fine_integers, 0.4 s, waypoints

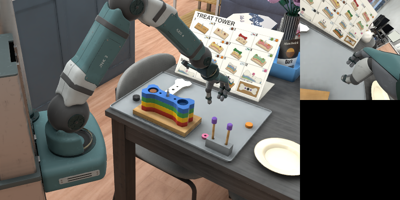R 622 146 94, -1 0 -100, 98 22 -1, 38, tips 15 20 124, 24 73 125, 7 74 126. Base. Camera -29 -864 834, 30 79 -54, 94 -35 2
62156,14611,9426,-19542,-24467,108,3823,1509,2037,12423,2382,7335,12504,676,7384,12559,0,0,0

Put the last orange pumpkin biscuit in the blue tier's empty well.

71688,5695,4808,-21500,-22873,47,3850,1526,2053,12424,2379,7341,12502,673,7390,12556,-1,3,-1
